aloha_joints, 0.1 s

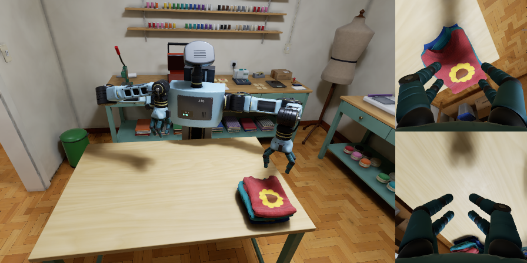R joints 106 49 -75 131 109 -104 -73, 334 -139 231, 13 -3 -99, -92 37 -14, 27, tips 18 -22 131, 19 22 131, -19 21 131, -19 -22 131. L joints 110 76 -92 101 93 -100 -86, 464 401 202, 12 3 -99, 35 93 7, 70, tips 18 43 131, 19 -43 131, -19 -43 131, -19 43 131. Torso joints 617. Base. Camera 1189 119 788, -85 -8 -53, -11 99 4
[1.916, 1.322, -1.612, 1.755, 1.627, -1.745, -1.505, 0.62, 0.018, 0.043, 0.131, 0.019, -0.043, 0.131, -0.019, -0.043, 0.131, -0.019, 0.043, 0.131, 1.858, 0.857, -1.301, 2.291, 1.901, -1.815, -1.280, 0.24, 0.018, -0.022, 0.131, 0.019, 0.022, 0.131, -0.019, 0.021, 0.131, -0.019, -0.022, 0.131, 0.617, 0.000, 0.000, 0.000]

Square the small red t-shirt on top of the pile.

[1.924, 1.414, -1.599, 1.801, 1.617, -1.773, -1.500, 0.63, 0.018, 0.043, 0.131, 0.019, -0.043, 0.131, -0.019, -0.043, 0.131, -0.019, 0.043, 0.131, 1.858, 0.858, -1.301, 2.292, 1.900, -1.816, -1.280, 0.24, 0.018, -0.021, 0.131, 0.019, 0.022, 0.131, -0.019, 0.022, 0.131, -0.019, -0.021, 0.131, 0.617, 0.000, 0.000, -0.034]
